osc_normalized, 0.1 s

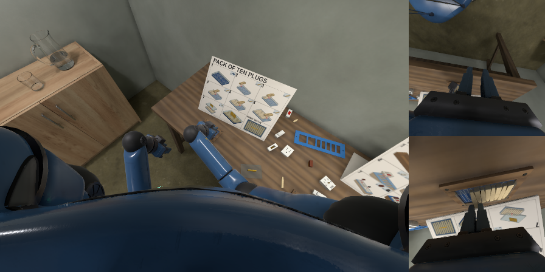R 509 -3 36, 56 -41 -71, 59 81 0, 8. L 345 216 94, 29 -21 -93, 58 81 0, 22. Base. Camera 92 7 789, 44 5 -90, 11 -99 0

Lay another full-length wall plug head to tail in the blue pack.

[-0.002, -0.002, -0.006, 0.000, 0.000, 0.000, 0.85, 0.000, 0.000, 0.000, 0.000, 0.000, 0.000, 0.53, 0.000, 0.000, 0.000]
